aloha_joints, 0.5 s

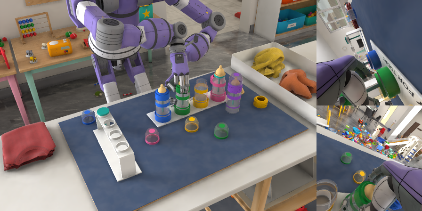R joints 113 5 -103 103 53 -100 125, 462 64 139, 0 0 -100, 91 -41 0, 50, tips 14 12 124, 25 77 125, 6 77 125, -10 40 60. L joints 54 52 -79 121 -51 -33 15, 452 63 73, 96 0 -28, 0 100 1, 51, tips 15 -13 124, 23 -79 125, 6 -79 125, -10 -43 56. Torso joints 419. Base. Camera 1401 -518 841, -73 36 -58, 47 88 -4
[0.938, 0.914, -1.381, 2.116, -0.889, -0.575, 0.261, 0.53, 0.015, -0.013, 0.124, 0.023, -0.079, 0.125, 0.006, -0.079, 0.125, -0.010, -0.043, 0.056, 1.979, 0.080, -1.791, 1.800, 0.926, -1.738, 2.176, 0.52, 0.014, 0.012, 0.124, 0.025, 0.077, 0.125, 0.006, 0.077, 0.125, -0.010, 0.040, 0.060, 0.419, 0.000, 0.000, 0.000]

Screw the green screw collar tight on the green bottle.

[0.937, 0.912, -1.381, 2.114, -0.892, -0.575, 0.264, 0.38, 0.019, -0.040, 0.119, 0.022, -0.066, 0.123, 0.006, -0.066, 0.122, -0.010, -0.042, 0.057, 1.926, -0.042, -1.733, 1.578, 1.070, -1.938, 2.489, 0.37, 0.019, 0.040, 0.119, 0.023, 0.064, 0.123, 0.006, 0.063, 0.122, -0.010, 0.041, 0.057, 0.420, 0.000, 0.000, 0.000]
